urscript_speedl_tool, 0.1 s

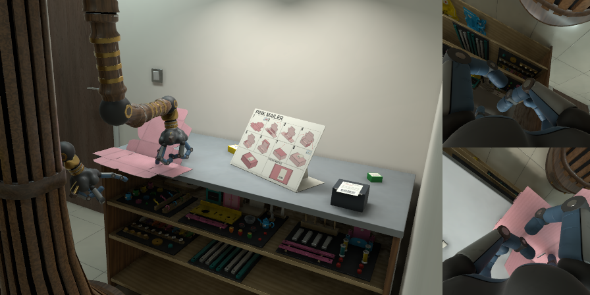R -177 600 1647, 16 98 -13, -74 21 64, 86, tips 0 35 122, 34 0 132, -1 141 160, -34 0 132. L -496 728 1523, 37 88 29, -69 47 -54, 85, tips 0 -34 122, 34 0 132, 0 -139 161, -34 0 132. Base. Camera 1447, 1 29 96, 100 -4 0

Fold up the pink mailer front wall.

speedl(in_tool([-0.009, 0.003, 0.005, 0.00, 0.00, 0.00]), a=5) # right
rq_move(158) # right
set_thumb([0.000, 0.000, 0.000]) # right
set_index([0.000, 0.000, 0.000]) # right
set_middle([0.014, -0.005, 0.004]) # right
set_ring([0.000, 0.000, 0.000]) # right
speedl(in_tool([-0.018, -0.098, -0.108, -0.31, -0.02, -0.01]), a=5) # left
rq_move(144) # left
set_thumb([0.000, 0.000, 0.000]) # left
set_index([0.000, 0.000, 0.000]) # left
set_middle([0.000, 0.000, 0.000]) # left
set_ring([0.000, 0.000, 0.000]) # left
set_base([0.000, 0.000, 0.00])
